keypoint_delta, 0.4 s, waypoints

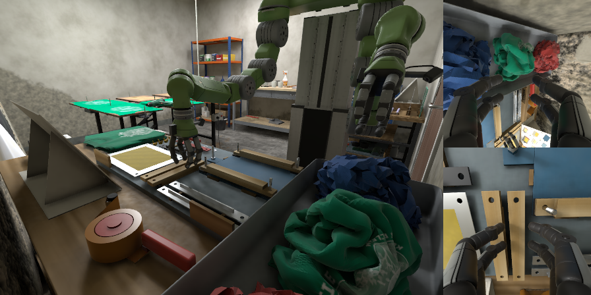R -125 291 687, 0 100 0, 76 0 -65, 39, tips 18 -28 147, 18 27 147, -18 27 147, -18 -27 147. L 305 102 438, -42 76 -49, -50 -65 -58, 49, tips 18 33 146, 18 -32 146, -18 -32 146, -18 33 146. Base. Camera 356, 0 33 94, 100 1 0

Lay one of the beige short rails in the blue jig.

R502501495503500498496500504t500501500i500501500m500500500r500500500 L500500500498497498502503503t500500500i500500500m500500500r500500500 B500500500
